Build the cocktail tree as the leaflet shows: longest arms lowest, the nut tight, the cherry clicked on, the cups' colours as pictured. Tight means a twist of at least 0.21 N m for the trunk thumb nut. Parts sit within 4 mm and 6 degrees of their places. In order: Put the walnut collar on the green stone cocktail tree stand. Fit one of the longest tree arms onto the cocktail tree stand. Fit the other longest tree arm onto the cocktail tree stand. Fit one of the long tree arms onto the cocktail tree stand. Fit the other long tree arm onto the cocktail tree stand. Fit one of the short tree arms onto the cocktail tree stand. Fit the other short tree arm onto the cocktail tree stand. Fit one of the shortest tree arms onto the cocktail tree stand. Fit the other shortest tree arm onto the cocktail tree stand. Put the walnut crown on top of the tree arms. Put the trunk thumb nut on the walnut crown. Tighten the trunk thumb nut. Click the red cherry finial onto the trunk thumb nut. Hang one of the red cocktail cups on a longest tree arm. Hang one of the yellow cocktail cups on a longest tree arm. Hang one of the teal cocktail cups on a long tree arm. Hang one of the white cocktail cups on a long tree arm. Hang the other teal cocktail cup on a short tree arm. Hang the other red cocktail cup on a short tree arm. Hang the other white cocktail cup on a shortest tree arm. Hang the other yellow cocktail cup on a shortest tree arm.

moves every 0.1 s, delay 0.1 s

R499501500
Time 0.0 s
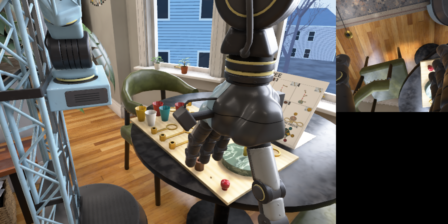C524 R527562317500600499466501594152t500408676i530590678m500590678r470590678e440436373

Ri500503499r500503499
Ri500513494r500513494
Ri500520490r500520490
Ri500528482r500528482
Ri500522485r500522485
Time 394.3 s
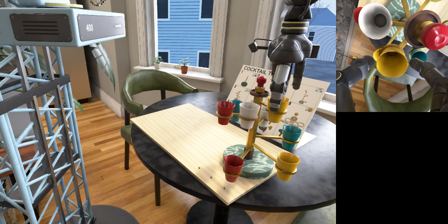C524 R581554395500600500556500583066t500454676i530623659m500544678r470623659e514387399

R496478499i500503497r500503497
R492467500
R483460503500497500500
R472461505501495501500
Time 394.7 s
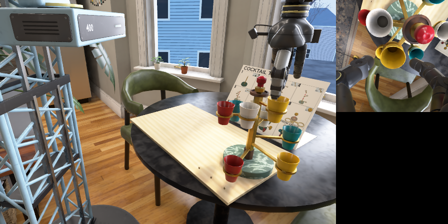C524 R579543395501600500556500583066t500454676i530623659m500544678r470623659e508380399

R462468508501493500500
R453477511500491500500e476482525
R448484514500490501500e477484526
R446487516500490501500e478486523
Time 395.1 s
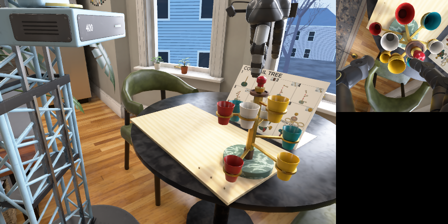C524 R562530399501600500546500589066t500454676i530623659m500544678r470623659e491367400

R445489517501490501500e478487521
R445490516501490501500
R447491515501490501500
R452492514500491501500
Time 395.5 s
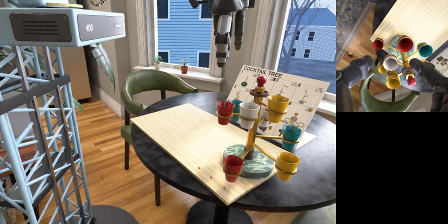C524 R538525406501600500532500595066t500454676i530623659m500544678r470623659e474357402

R464494510500493501500
R476497506501495501500
R488499502
hold
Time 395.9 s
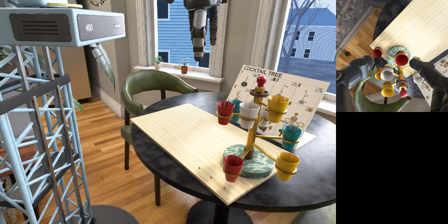C524 R525522411501600500523500597066t500454676i530623659m500544678r470623659e461352403

hold
hold
hold
R499501497
R499501496
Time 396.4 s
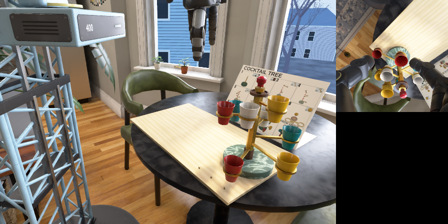C524 R524522411500600500523500597066t500454676i530623659m500544678r470623659e461352403

hold
hold
hold
hold
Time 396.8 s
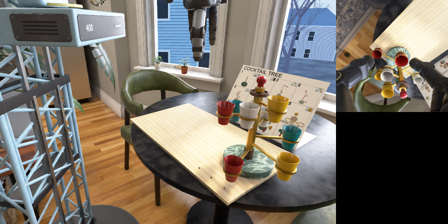C524 R524522411500600500523500597066t500454676i530623659m500544678r470623659e461352403

hold
hold
R499501497
hold
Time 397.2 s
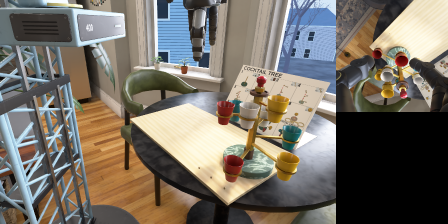C524 R524522410500600500523500597066t500454676i530623659m500544678r470623659e461352403

hold
